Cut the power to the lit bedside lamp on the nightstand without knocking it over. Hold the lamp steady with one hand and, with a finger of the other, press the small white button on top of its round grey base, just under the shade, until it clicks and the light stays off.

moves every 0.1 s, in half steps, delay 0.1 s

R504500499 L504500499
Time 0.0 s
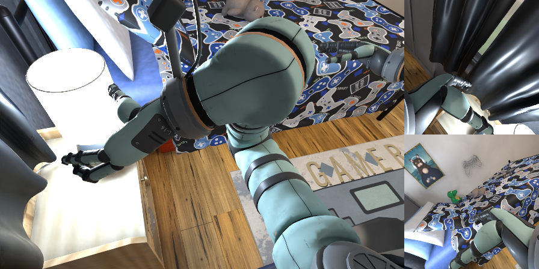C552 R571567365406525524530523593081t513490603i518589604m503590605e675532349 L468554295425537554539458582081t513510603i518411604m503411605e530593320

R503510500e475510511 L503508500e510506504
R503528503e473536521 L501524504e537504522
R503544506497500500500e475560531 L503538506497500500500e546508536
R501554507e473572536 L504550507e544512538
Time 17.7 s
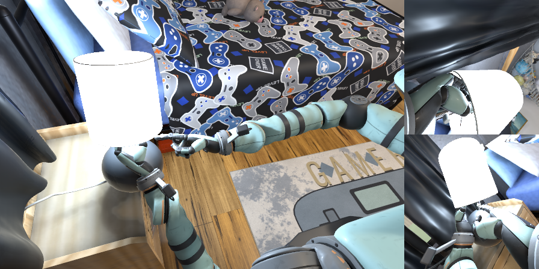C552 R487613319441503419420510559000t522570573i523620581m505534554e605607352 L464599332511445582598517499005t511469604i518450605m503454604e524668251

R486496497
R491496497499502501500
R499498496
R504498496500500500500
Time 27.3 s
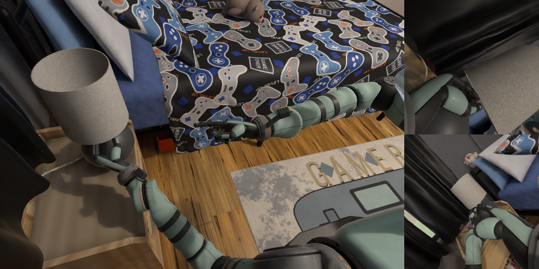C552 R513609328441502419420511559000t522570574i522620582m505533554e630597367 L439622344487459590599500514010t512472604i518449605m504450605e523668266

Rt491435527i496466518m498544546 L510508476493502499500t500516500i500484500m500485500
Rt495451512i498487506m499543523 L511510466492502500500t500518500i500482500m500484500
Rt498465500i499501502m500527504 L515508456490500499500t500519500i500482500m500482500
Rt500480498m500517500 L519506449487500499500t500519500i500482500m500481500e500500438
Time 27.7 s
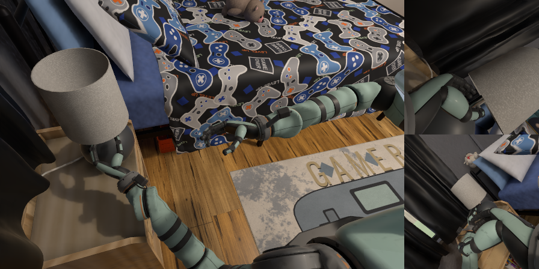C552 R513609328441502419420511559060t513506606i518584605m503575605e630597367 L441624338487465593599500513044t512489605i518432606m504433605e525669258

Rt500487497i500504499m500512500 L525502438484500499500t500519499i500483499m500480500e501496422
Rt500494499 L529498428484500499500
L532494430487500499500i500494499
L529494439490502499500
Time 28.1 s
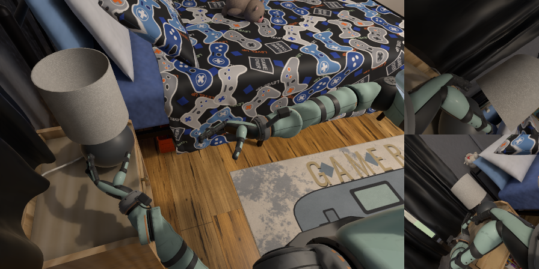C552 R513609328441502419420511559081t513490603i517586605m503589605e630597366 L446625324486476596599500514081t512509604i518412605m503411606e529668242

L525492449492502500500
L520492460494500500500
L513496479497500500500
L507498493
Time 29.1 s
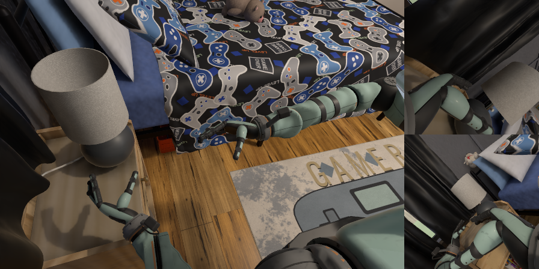C552 R513609328441502419420511559081t513489603i517586605m503589605e630597366 L451624313487482598599500514081t512510603i518412605m503410605e532666232

hold
hold
hold
hold
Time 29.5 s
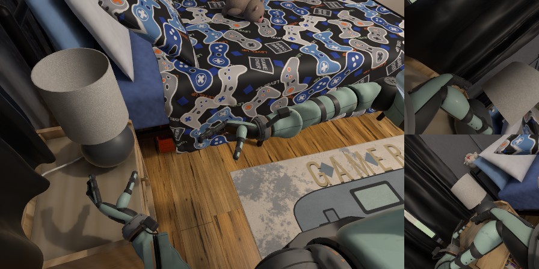C552 R513609328441502419420511559081t513489603i517586605m503589605e630597366 L451624313487482598599500514081t512510603i518412605m503410605e532666232

hold
hold
hold
hold
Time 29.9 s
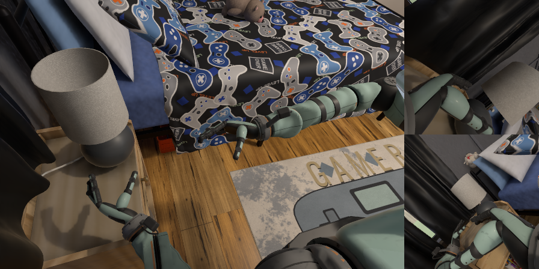C552 R513609328441502419420511559081t513489603i517586605m503589605e630597366 L451624313487482598599500514081t512510603i518412605m503410605e532666232

hold
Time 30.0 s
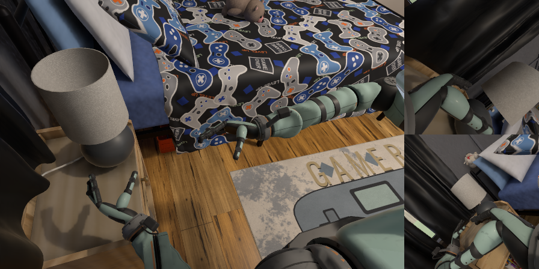C552 R513609328441502419420511559081t513489603i517586605m503589605e630597366 L451624313487482598599500514081t512510603i518412605m503410605e532666232

hold
hold
hold
hold
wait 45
done
